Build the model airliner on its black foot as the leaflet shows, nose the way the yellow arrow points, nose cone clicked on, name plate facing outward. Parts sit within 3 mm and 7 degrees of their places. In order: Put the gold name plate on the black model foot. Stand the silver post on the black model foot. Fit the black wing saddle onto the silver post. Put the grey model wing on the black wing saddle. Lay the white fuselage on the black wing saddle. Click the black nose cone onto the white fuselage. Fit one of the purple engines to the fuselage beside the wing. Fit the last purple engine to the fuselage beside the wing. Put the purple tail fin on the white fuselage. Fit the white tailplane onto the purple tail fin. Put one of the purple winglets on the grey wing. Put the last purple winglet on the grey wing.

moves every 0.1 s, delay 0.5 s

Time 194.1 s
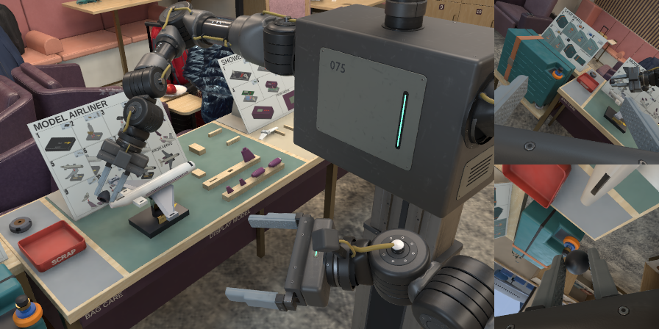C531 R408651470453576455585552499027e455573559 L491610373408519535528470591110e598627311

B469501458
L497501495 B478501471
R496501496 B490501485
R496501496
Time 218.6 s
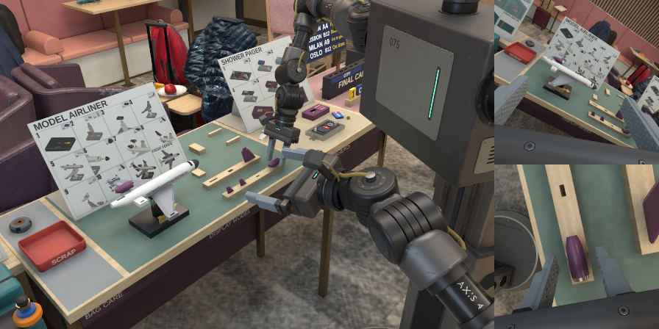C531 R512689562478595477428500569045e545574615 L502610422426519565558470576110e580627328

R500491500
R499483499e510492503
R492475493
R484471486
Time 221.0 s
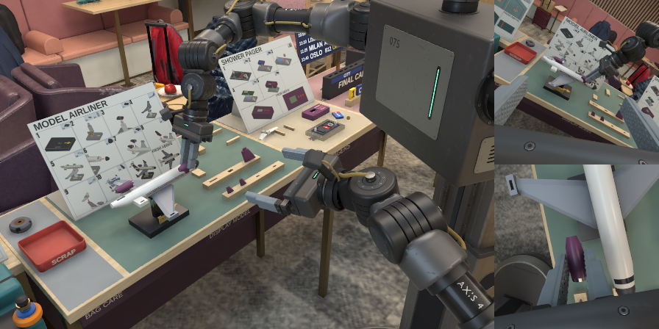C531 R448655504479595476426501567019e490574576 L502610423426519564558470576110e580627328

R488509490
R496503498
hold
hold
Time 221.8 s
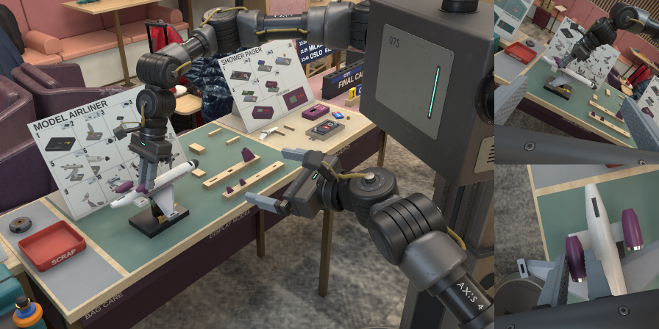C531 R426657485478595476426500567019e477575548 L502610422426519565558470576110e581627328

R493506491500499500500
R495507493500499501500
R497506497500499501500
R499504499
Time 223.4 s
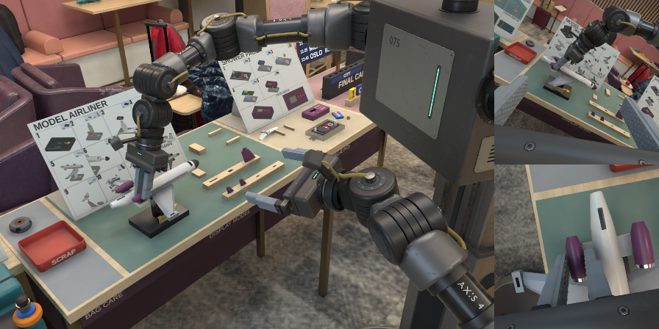C531 R423662482478595476424499565019e476578543 L502610422426519565558470576110e581627328

R500503501500501500508
hold
hold
R500498500
R501487501
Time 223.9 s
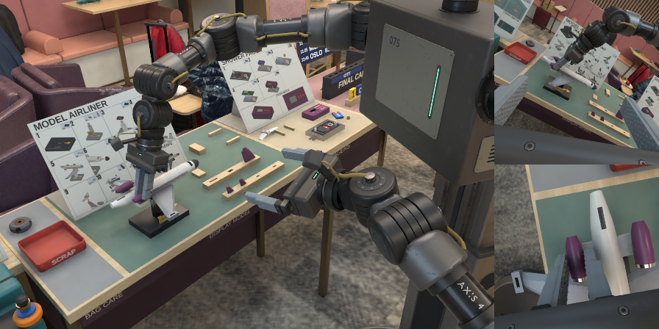C531 R423663481478595476424499565019e476578543 L502610422426519565558470576110e581627328

R505476505
R516474519
R528481534500501500504
R535490543
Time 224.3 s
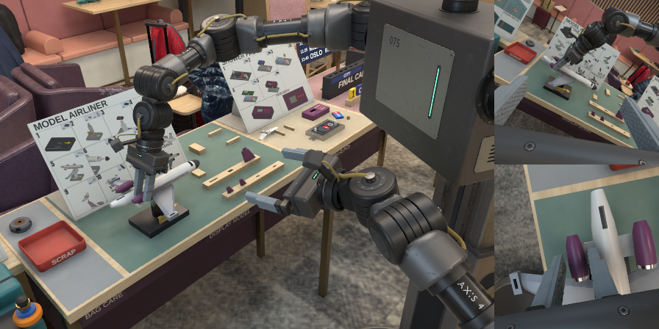C531 R423663482478595476425499566027e477579543 L502610422426519565558470576110e581627328

R536496545
R536501545
R536503544
R536504543500501499500
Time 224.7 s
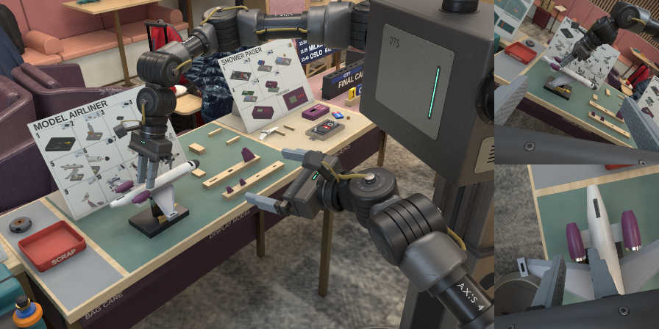C531 R427655487478595476425499566027e478575548 L502610422426519565558470575110e581627328

R536505544
R537506545
R537507545499501500500
R535508543
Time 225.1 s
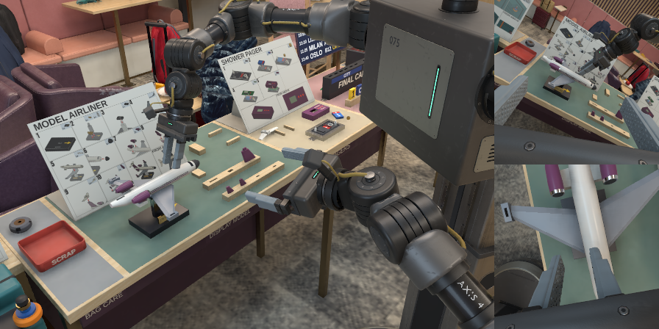C531 R441654506477594476426499567031e487573571 L502610423426519565558470576110e581627328

R535509543
R535509542
R536511543500501500500
R536512543
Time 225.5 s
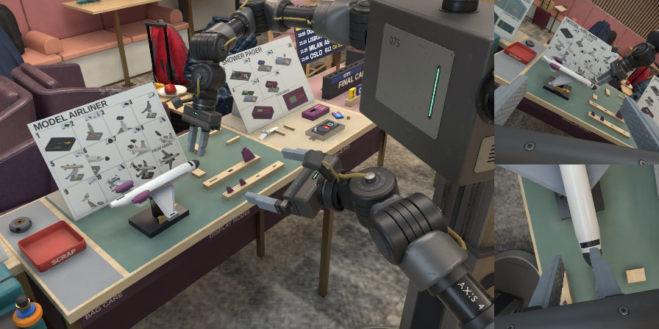C531 R456656525477594476426499568031e501574589 L502610422426519565558470575110e581627328

R535513543
R534516542e547495514
R532519539e542496510
R526521532e530498507
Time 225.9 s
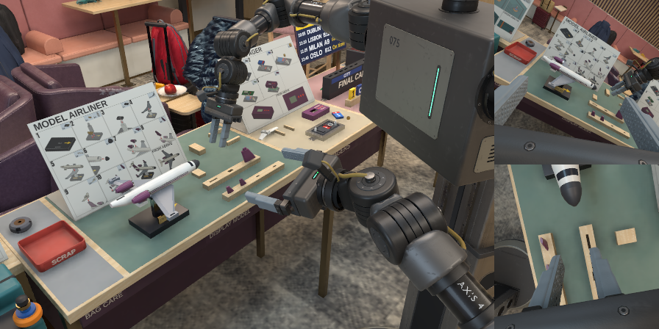C531 R470659544477594476427500568031e520574604 L502610422426519565558470576110e581627328

R517519522500501500500e516498503 Le499499499
R509513511
R502504503
hold
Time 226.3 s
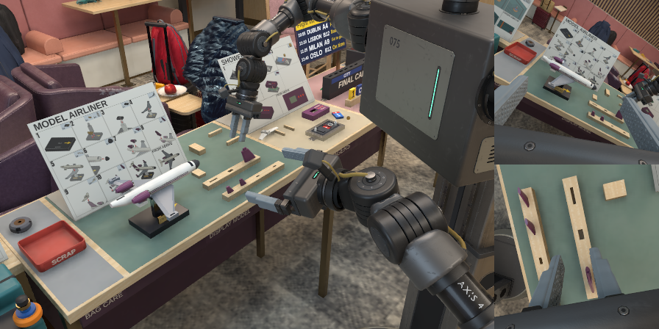C531 R484666563476594476427499569031e540571613 L502610423426519565558470576110e581627328

hold
R500511500
R500522500
R500527500
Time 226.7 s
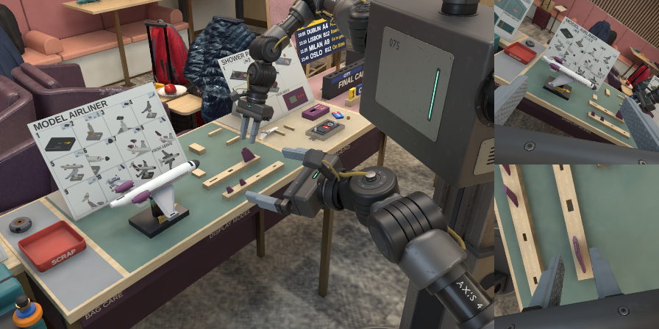C531 R490672571476594476428500569031e549571616 L502610423426519565558470576110e580626327

R500527500
R500523500
R501516500
R501508500
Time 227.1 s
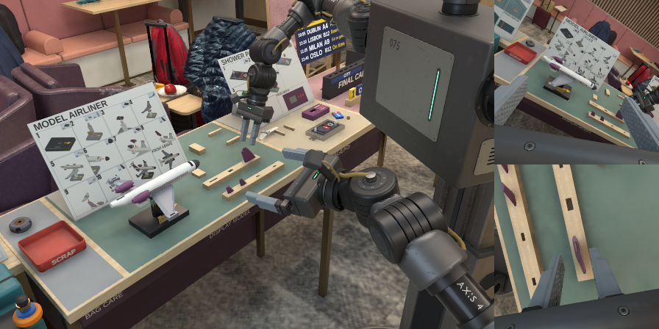C531 R490675571476594476428500569031e547571616 L502610422426519565558470576110e580627327

hold
hold
R500500500500500500469
hold
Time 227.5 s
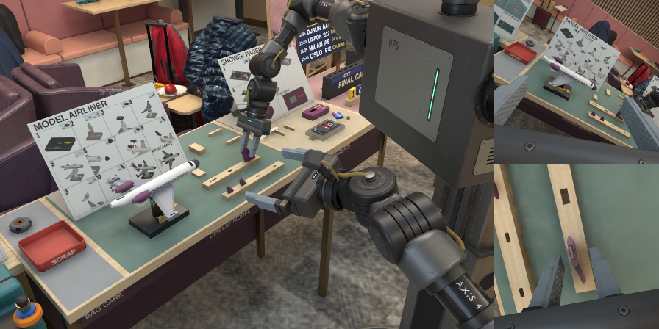C531 R489686571477594476428500569031e541574614 L502610423426519565558470576110e580627327

hold
hold
hold
hold
R500499500
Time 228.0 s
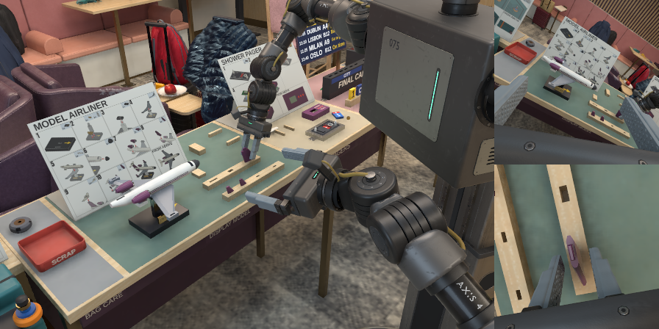C531 R490687571476594476428500569029e539575613 L502610422426519565558470576110e580627327

R500492500
R500483500
R497472497
R492465491
R483463482
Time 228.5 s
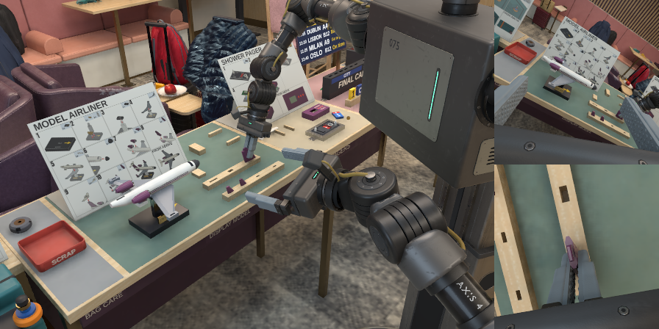C531 R490687571476594476428500569006e539575613 L502610422426519565558470576110e580627327

R475465473
R468469467
R464473464
R463478462499499499500e456503485
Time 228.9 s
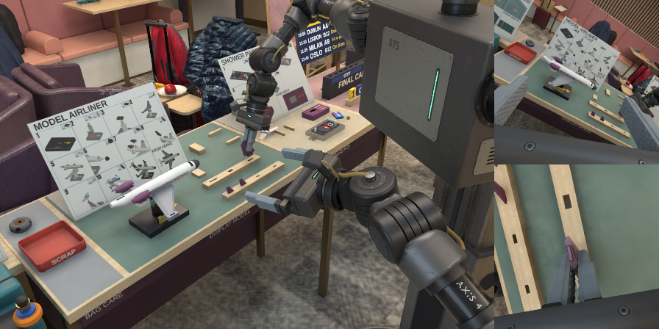C531 R489679570476594476428499569006e543573614 L502610423426519565558470576110e580627327

R464481462e454499481
R464483462500499500500e453498478
R463485461e454498475
R462486461e455497472
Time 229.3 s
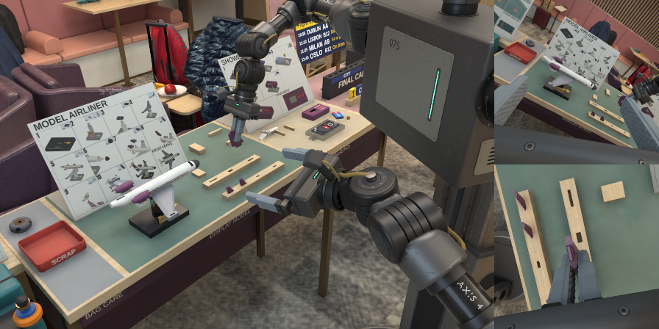C531 R478665558476594476428500569006e539573613 L502610422426519564558470576110e580627327

R462487461
R463489461500499501500
R462490460
R462491460
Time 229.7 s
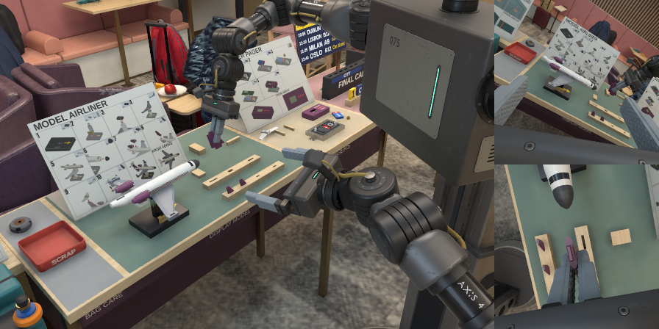C531 R464657542477594475427501568006e520573605 L502610423426519565558470576110e581626328

R462492460
R462493460500499500500
R461494460
R462497460
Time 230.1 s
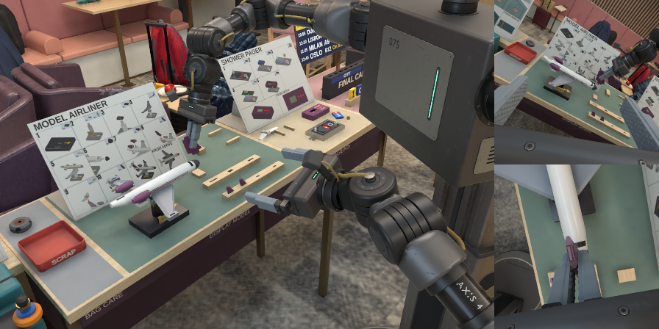C531 R448652525477594475426500568006e503572591 L502610422426519564558470576110e580627328

R462498460
R462501461e476497446
R463505462
R470510469
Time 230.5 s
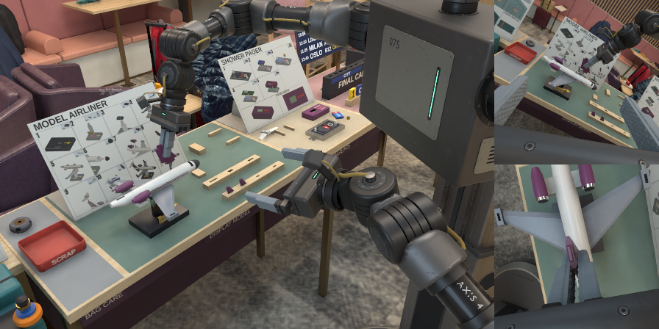C531 R433649507478594475426501567006e488571573 L502610422426519564558470576110e580626328

R479513478
R489509490500499501500
R496504498
hold
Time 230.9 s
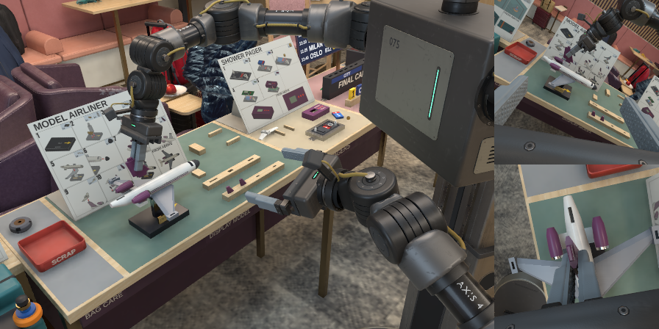C531 R417648490478594474426501567006e478570551 L502610423426519564558470576110e580626328

hold
R497501496
R493503492
R492505491
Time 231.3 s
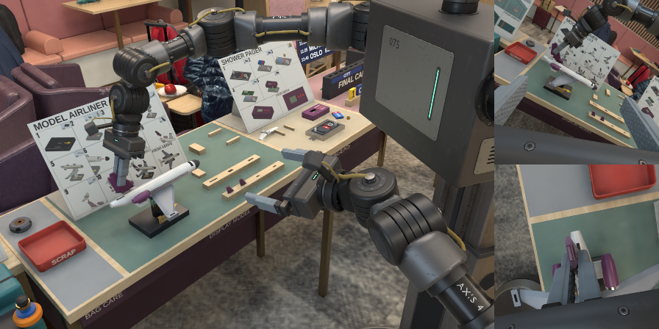C531 R410652481478594475425500566006e475573534 L502610422426519565558470576110e580627328

R494506493501500501500
R497505497
R499504500
R500503501
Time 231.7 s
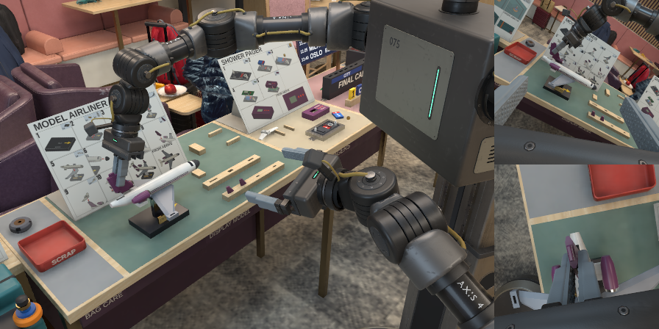C531 R409653480478594474425500566006e475573533 L502610423426519565558470576110e580626328

R500504500
hold
R500503500
R500503500
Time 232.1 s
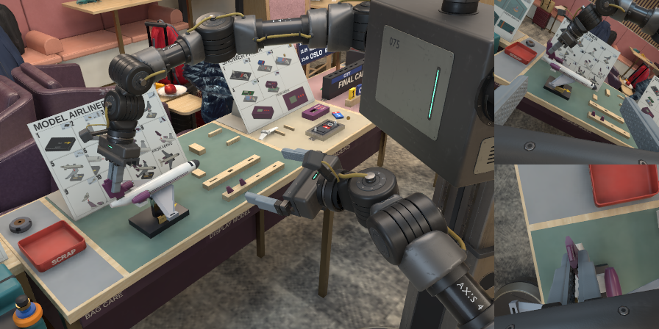C531 R407655478477594475425499566006e474574527 L502610422426519565558470576110e580626328

R500503500
R501502501
hold
R500500500
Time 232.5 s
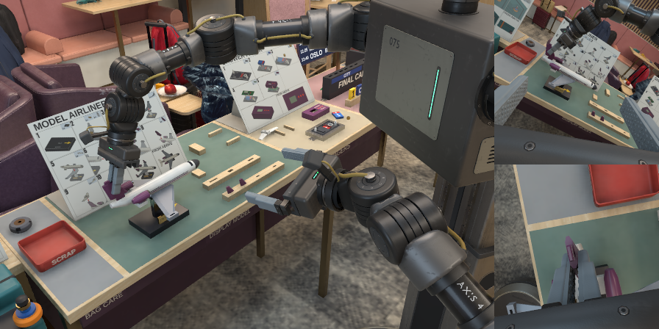C531 R407656478477594475425499566006e474575526 L502610422426519565558470576110e580626328

hold
hold
R501500500499500499500
R501501500
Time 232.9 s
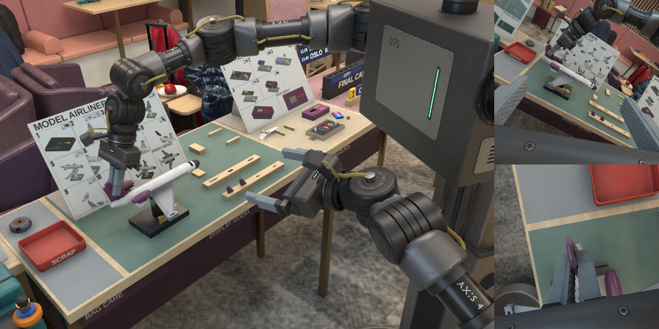C531 R407657478477594475425499566006e474576526 L502610422426519565558470576110e580626328

R501502500499499498500
R501502500499499498500
R501501500498499498500
R501501500498499499515
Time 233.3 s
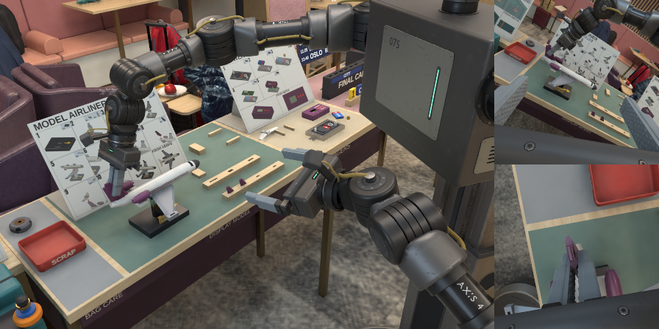C531 R407657478477594475425499566006e474576526 L502610422426519565558470576110e580626328

hold
hold
hold
R500498500
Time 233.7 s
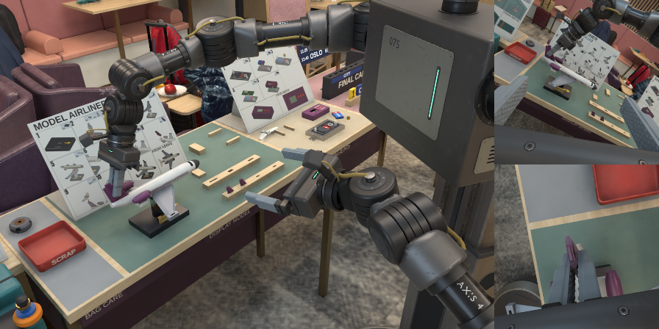C531 R407658478479594473425502566006e474577525 L502610422426519565558470576110e580626328

R499488500
R500477502
R506470510
R515472521
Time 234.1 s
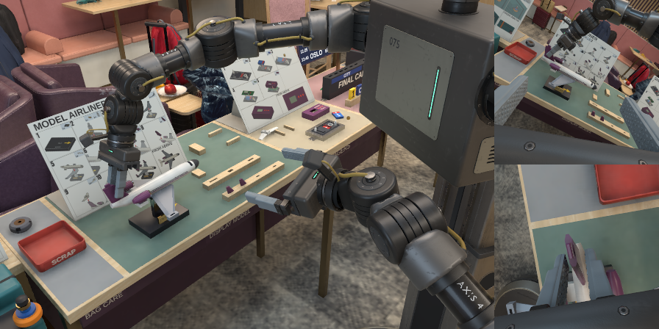C531 R407658478480594471424504565021e474577525 L502610423426519565558470576110e580626328

R523481533
R530492543500500499539
R534499547
R535502548
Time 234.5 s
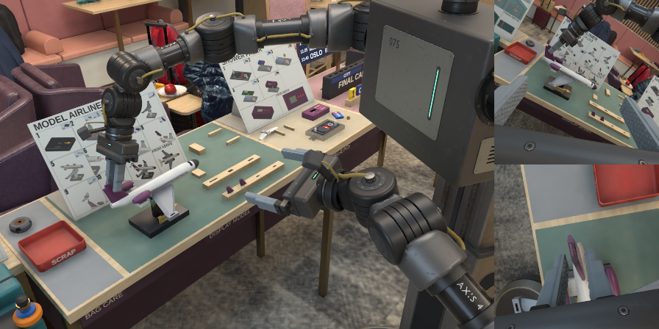C531 R407652478480594471424504565021e474574526 L502610422426519565558470576110e580626328

R534504547500500499500
R534505546
R534506546500500498500
R534507547
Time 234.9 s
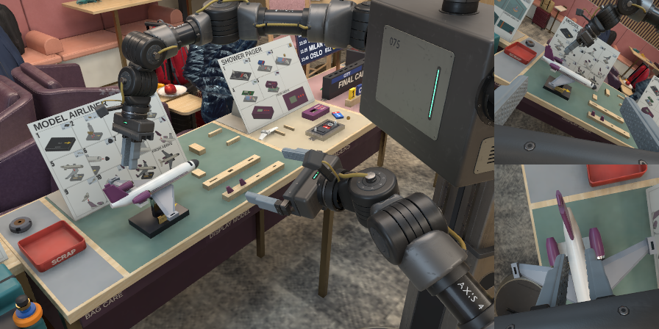C531 R417646493480594472424504565028e477569547 L502610422426519565558470575110e580626328

R534508547
R535508547
R535508546500500499500
R534508546
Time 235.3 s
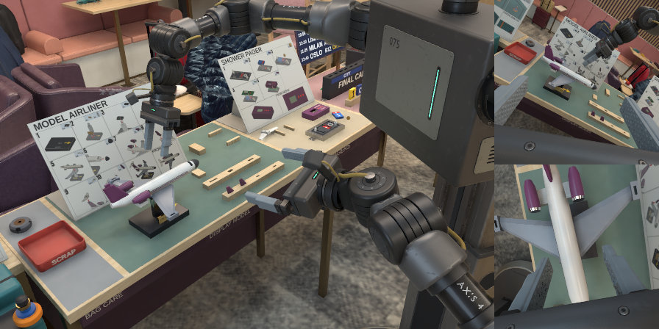C531 R431647513481594472424504565060e487570571 L502610422426519565558470575110e580626328

R534509546500500498500
R534509546
R533509546
R533510546500501499500
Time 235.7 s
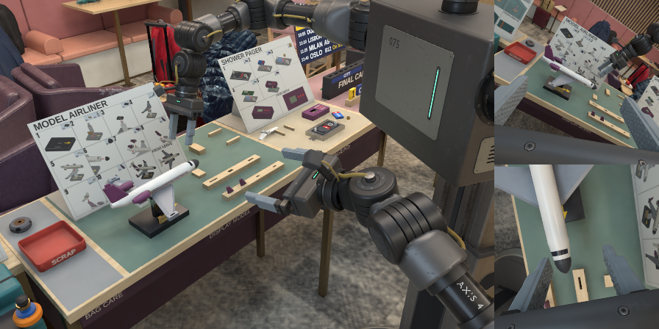C531 R444650534482594472424505565060e501572589 L502610423426519565558470576110e580626328

R534510546
R534510546500500499500
R533510546500500499500
R533511545
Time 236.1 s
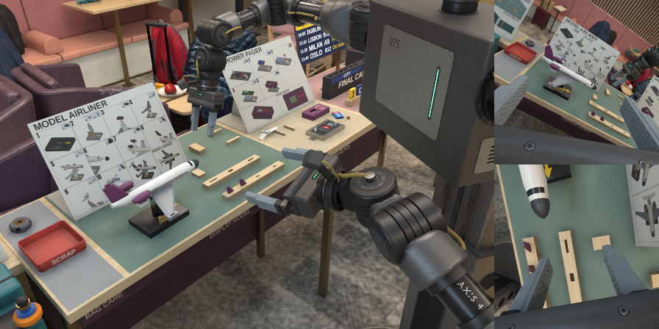C531 R457654554483595472425506565060e517572603 L502610422426519565558470576110e580626328

R533512545501500499500e533500508
R533512545e531501505
R533513546500500499500e528500504
R533513546
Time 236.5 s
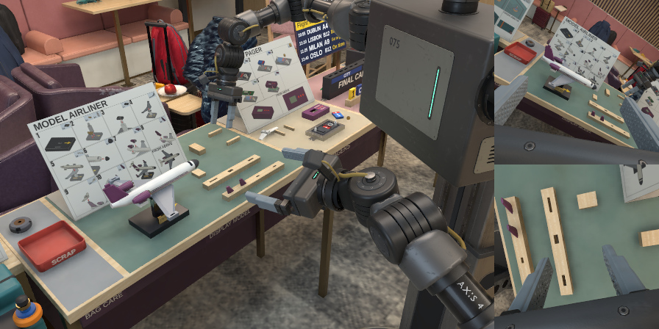C531 R471658574484595472425507566060e535572612 L502610422426519565558470576110e580626328

R533514545
R533515544501501499500
R532518544
R529519541
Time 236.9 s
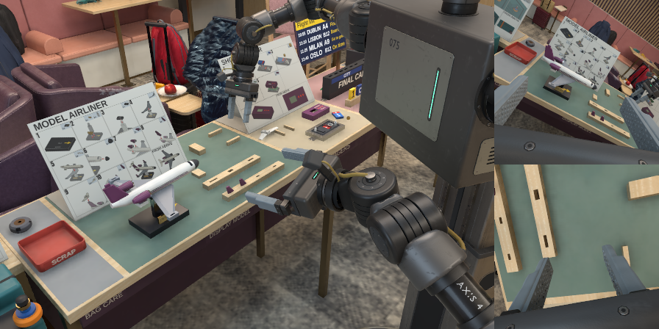C531 R484663594485595472425507566060e549571616 L502610422426519565558470576110e580627328

R524519534e501505500
R518518524
R510511513500500500500
R503504504
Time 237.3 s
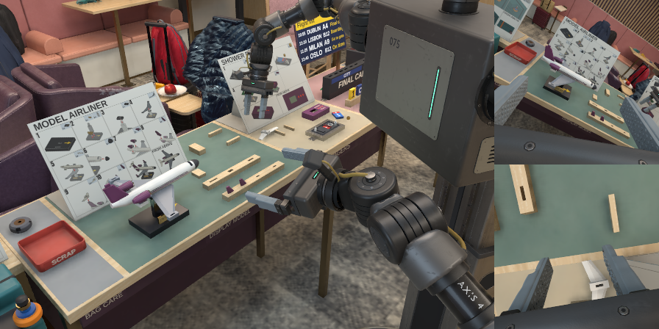C531 R497670613486595473426508566060e557570617 L502610423426519565558470576110e580626328

hold
R500499499
R500500500500500499490
R501507500501500496500
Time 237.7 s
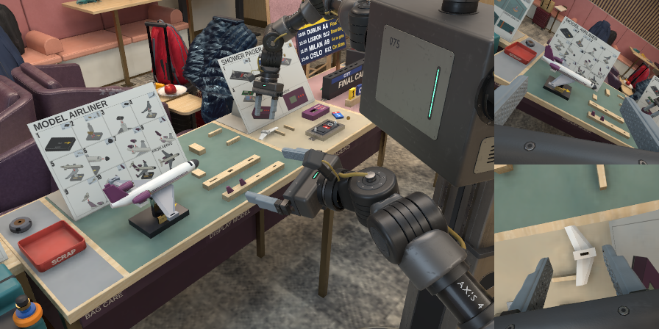C531 R506678627486595473426508566060e558571617 L502610423426519565558470576110e580626328

R501513499501500493500
R500518499501501491500
R500520498501501490500
R500522499502500492500
